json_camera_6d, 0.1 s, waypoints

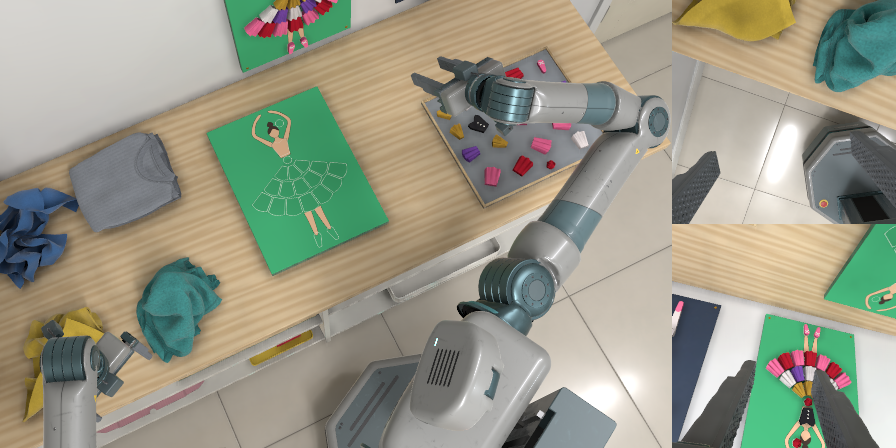R 192 -310 1510, -43 -37 82, -82 54 -19, 55. L -396 293 1361, 1 34 94, 59 -76 27, 128. Base. Camera 2479, -1 -34 -94
{"right": {"position": [0.192, -0.310, 1.510], "rotation": [0.375, 0.755, 0.538, -0.819, 0.542, -0.188], "gripper": 0.055}, "left": {"position": [-0.396, 0.293, 1.361], "rotation": [-0.806, -0.552, 0.212, 0.592, -0.761, 0.267], "gripper": 0.128}, "base": [0.000, 0.000, 0.000]}

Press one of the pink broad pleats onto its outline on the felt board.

{"right": {"position": [0.281, -0.305, 1.589], "rotation": [0.319, 0.899, 0.301, -0.920, 0.370, -0.129], "gripper": 0.056}, "left": {"position": [-0.396, 0.293, 1.361], "rotation": [-0.806, -0.553, 0.211, 0.592, -0.761, 0.266], "gripper": 0.128}, "base": [0.000, 0.000, 0.000]}
